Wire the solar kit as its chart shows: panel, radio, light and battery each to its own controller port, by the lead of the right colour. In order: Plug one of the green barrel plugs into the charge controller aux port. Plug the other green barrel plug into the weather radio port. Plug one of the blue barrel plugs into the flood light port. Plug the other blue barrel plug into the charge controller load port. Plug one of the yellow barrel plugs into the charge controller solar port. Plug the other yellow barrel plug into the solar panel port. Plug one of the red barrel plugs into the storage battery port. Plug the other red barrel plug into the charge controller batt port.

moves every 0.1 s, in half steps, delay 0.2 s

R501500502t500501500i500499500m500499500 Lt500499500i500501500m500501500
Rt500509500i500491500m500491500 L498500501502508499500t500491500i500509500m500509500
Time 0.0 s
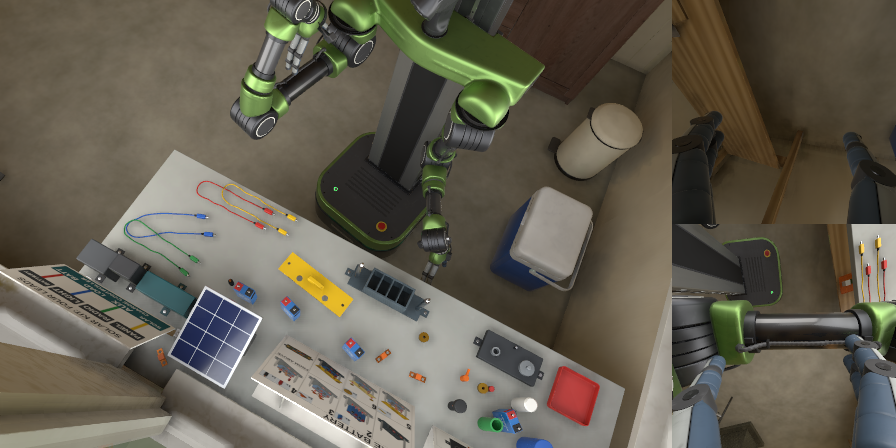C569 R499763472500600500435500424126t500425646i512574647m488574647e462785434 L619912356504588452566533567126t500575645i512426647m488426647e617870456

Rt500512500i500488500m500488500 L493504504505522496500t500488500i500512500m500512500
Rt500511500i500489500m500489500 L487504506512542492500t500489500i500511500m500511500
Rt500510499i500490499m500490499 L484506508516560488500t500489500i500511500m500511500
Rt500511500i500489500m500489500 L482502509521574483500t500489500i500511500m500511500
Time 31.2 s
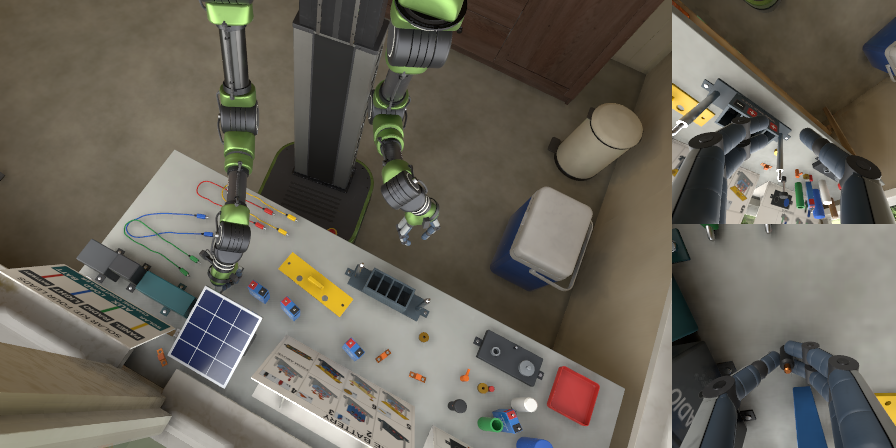C569 R446849331503600498555500584005t500488645i512509646m488511647e452786433 L578812357508597475598497517034t500526646i512475647m488475647e556789449

R530488512
R540494514
R543500515
R537506511
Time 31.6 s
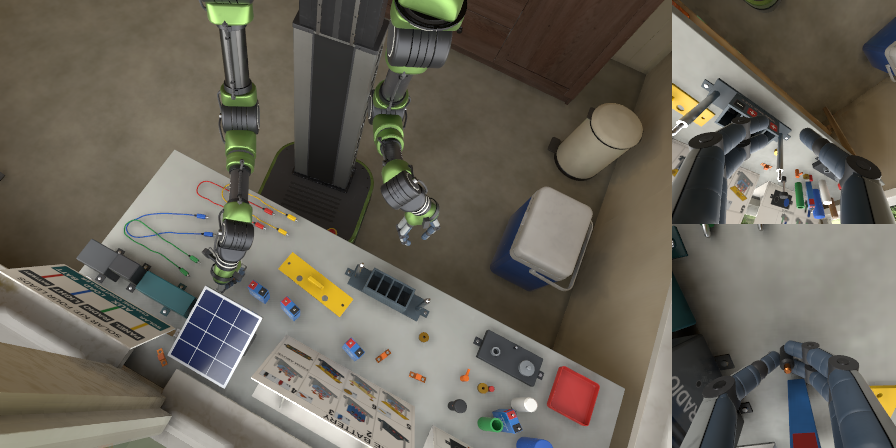C569 R450847332503600498555500584005t500488645i512509646m488511647e454786434 L578812357508597475598497517034t500526646i512475647m488475647e556789449

R529512510
R519516506
R509516505
hold
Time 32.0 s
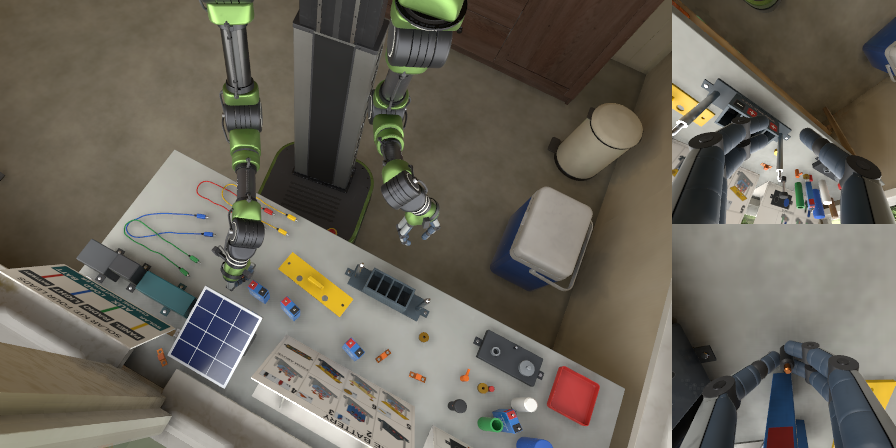C569 R455849334503600498555500584005t500488645i512509646m488511647e455786435 L578812357508597475598497517034t500526646i512475647m488475647e556789449

hold
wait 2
Rt500502499i500499499m500498499
Rt500499500i500499500m500499500
Rt500498500i500502500m500502500
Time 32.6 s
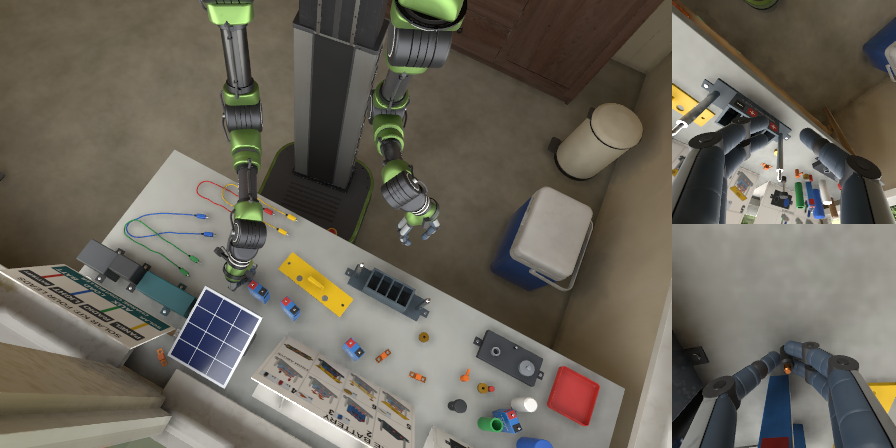C569 R455850334503600498555500584005t500488645i512509646m488511647e455786435 L578812357508597475598497517034t500526646i512475647m488475647e556789449

Rt500497500i500503500m500503500
Rt500497500i500505500m500504500
Rt500493500i500510500m500508500
Rt500491500i500512500m500510500
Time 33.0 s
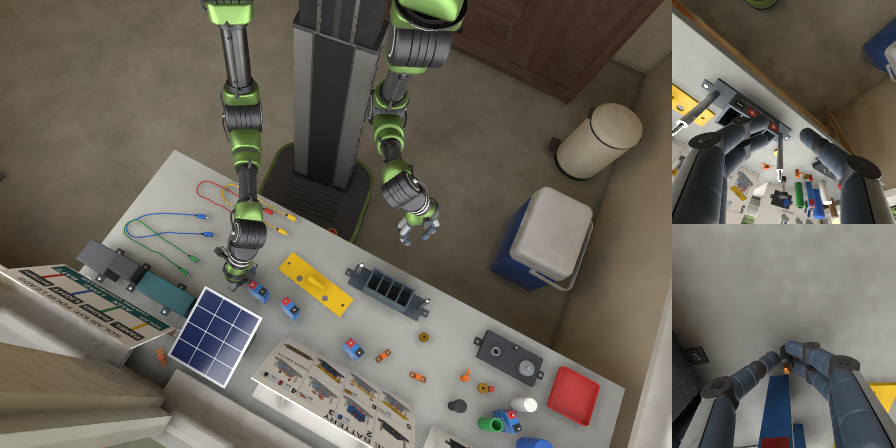C569 R455850334503600498555500584009t500486645i512510646m488513647e455786435 L578812357508597475598497517034t500526646i512475647m488475647e556789449

Ri500509500m500508500
hold
Rt500498500
R499492503
